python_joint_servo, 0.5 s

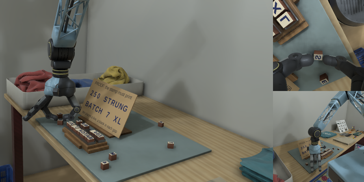R joints 31 57 58 137 -87 44 -63, 468 177 29, 1 0 -100, -93 38 -1, 18, tips 0 -22 158, 30 123 159, 0 19 160, -30 125 157. Torso joints 515. Base. Camera 288 -922 443, 40 88 -25, 92 -39 8
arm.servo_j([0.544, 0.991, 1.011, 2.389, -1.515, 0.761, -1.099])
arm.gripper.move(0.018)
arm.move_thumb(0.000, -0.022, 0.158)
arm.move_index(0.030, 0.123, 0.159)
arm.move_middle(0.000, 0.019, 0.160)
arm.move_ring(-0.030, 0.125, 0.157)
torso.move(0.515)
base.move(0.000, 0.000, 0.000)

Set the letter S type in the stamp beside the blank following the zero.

arm.servo_j([0.545, 0.990, 1.012, 2.390, -1.516, 0.761, -1.099])
arm.gripper.move(0.000)
arm.move_thumb(0.000, -0.018, 0.156)
arm.move_index(0.030, 0.116, 0.164)
arm.move_middle(0.000, 0.012, 0.158)
arm.move_ring(-0.030, 0.117, 0.163)
